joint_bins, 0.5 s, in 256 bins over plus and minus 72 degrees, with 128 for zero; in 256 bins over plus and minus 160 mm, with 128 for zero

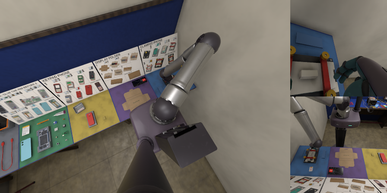R joints 58 71 27 112 78 -64 -7, 294 -291 83, -2 -3 -100, -53 -85 4, 36, tips 15 22 124, 24 72 125, 7 72 126, -10 41 64, -21 39 60. Torso joints 874. Base. Camera -7 131 932, 33 -14 -93, -39 -92 0

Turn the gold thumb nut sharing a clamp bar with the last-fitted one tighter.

126 134 125 126 123 129 132 94 128 128 128 128 128 128 128 128 128 128 127 128 128 128 128 128 128 128 128
